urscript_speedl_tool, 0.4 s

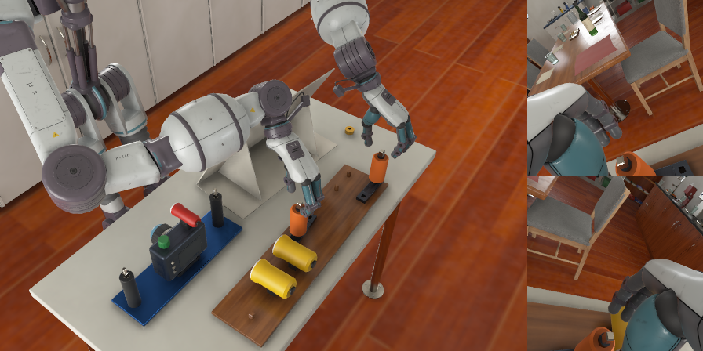R 84 917 865, 0 100 0, 48 0 -87, 56, tips 21 20 153, 33 96 155, 9 96 154. L 315 917 1054, 0 100 0, -88 0 47, 56, tips 21 -20 153, 34 -96 154, 9 -97 154. Base. Camera 1080, 0 70 71, 100 0 0

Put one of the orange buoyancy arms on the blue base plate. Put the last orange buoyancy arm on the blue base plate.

speedl(in_tool([0.000, 0.002, 0.109, 0.00, 0.00, 0.00]), a=5) # right
rq_move(135) # right
set_thumb([0.000, 0.000, 0.000]) # right
set_index([0.000, 0.000, 0.000]) # right
set_middle([0.000, 0.000, 0.000]) # right
speedl(in_tool([0.001, -0.001, 0.108, 0.00, 0.00, 0.00]), a=5) # left
rq_move(134) # left
set_thumb([0.000, 0.000, 0.000]) # left
set_index([0.000, 0.000, 0.000]) # left
set_middle([0.000, 0.000, 0.000]) # left
set_base([0.000, 0.000, 0.000])
